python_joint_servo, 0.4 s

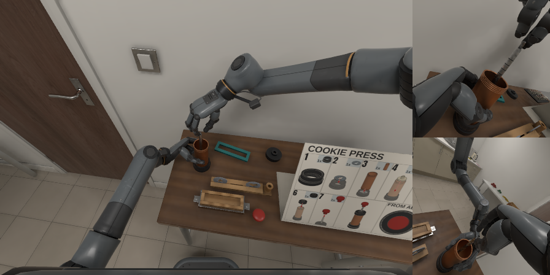R joints 92 48 -112 84 -15 50 77, 509 15 235, -4 16 -99, -36 92 16, 15, tips 16 31 123, 25 63 125, 6 64 125, -13 40 64. L joints 1 12 -15 96 72 -49 7, 516 13 81, -16 -89 -42, -98 18 -1, 45, tips 17 -11 123, 26 -71 125, 6 -74 125, -14 -43 56. Torso joints 801. Base. Head 0 53. Camera 125 0 698, 61 0 -79, 0 -100 0
right.servo_j([1.598, 0.837, -1.948, 1.460, -0.263, 0.873, 1.345])
right.gripper.move(0.015)
right.move_thumb(0.016, 0.031, 0.123)
right.move_index(0.025, 0.063, 0.125)
right.move_middle(0.006, 0.064, 0.125)
right.move_ring(-0.013, 0.040, 0.064)
left.servo_j([0.017, 0.205, -0.269, 1.672, 1.252, -0.850, 0.128])
left.gripper.move(0.045)
left.move_thumb(0.017, -0.011, 0.123)
left.move_index(0.026, -0.071, 0.125)
left.move_middle(0.006, -0.074, 0.125)
left.move_ring(-0.014, -0.043, 0.056)
torso.move(0.801)
base.move(0.000, 0.000, 0.000)
head.move(0.001, 0.919)

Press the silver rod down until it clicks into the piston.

right.servo_j([1.624, 0.818, -1.940, 1.472, -0.262, 0.860, 1.384])
right.move_middle(0.006, 0.063, 0.125)
right.move_ring(-0.013, 0.040, 0.066)
left.servo_j([0.017, 0.205, -0.270, 1.671, 1.251, -0.851, 0.130])
left.gripper.move(0.030)
left.move_thumb(0.017, -0.023, 0.122)
left.move_index(0.026, -0.067, 0.124)
left.move_middle(0.006, -0.067, 0.122)
left.move_ring(-0.013, -0.043, 0.056)
